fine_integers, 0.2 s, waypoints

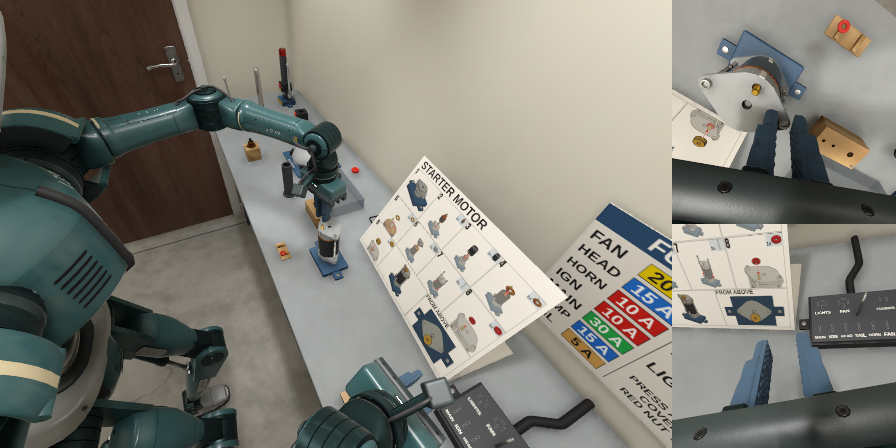R 533 -331 198, 75 19 -64, 24 -97 -1, 24. L 539 113 145, 0 0 -100, -37 93 0, 14. Base. Camera 352 -404 673, 28 64 -71, 93 -37 3
53255,-33069,19752,-27302,-3261,-12831,2404,53936,11267,14499,-5906,30855,0,1364,0,0,0

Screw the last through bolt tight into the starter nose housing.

53357,-33062,19733,-27388,-3316,-12772,2404,54003,11289,14395,-18031,25744,-32,1375,1,-12,0
